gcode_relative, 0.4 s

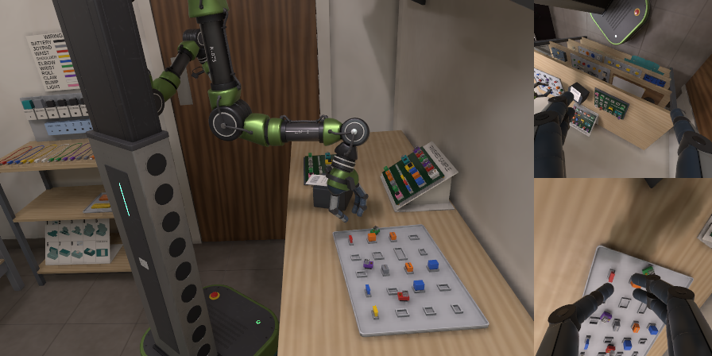R 196 -539 94, 16 -13 -98, 90 -39 20, 24, tips 0 -21 145, 12 20 147, -12 20 146. L 442 190 317, 0 -48 -88, 68 64 -36, 126, tips 0 75 145, 12 -74 147, -12 -74 147. Base. Camera -617 -991 679, 66 61 -44, 64 -76 -10

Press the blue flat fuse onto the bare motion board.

T1 G91 G1 X-88.0 Y-69.9 Z-15.6 A0.4 B-1.4 C-31.0 S24.5
